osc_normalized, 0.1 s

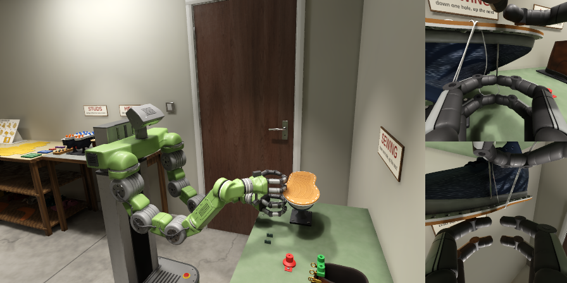R 746 -32 1027, 76 65 0, -65 76 0, 12, tips 18 -14 130, 18 14 131, -18 14 130, -18 -14 131. L 756 -36 902, 96 -29 0, -29 -96 0, 0, tips 18 7 130, 18 -6 131, -18 -6 130, -18 5 130. Base. Camera 890 -1037 1444, -40 89 -24, 92 40 -5

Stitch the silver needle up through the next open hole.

[0.019, 0.016, -0.002, 0.000, 0.000, 0.000, 0.82, 0.000, 0.000, 0.000, 0.000, 0.000, 0.000, 0.000, 0.000, 0.000, 0.000, 0.000, 0.000, 0.003, 0.012, -0.002, 0.000, 0.000, 0.000, 1.00, 0.000, 0.000, 0.000, 0.000, 0.000, 0.000, 0.000, 0.000, 0.000, 0.000, 0.000, 0.000, 0.000, 0.000, 0.000]
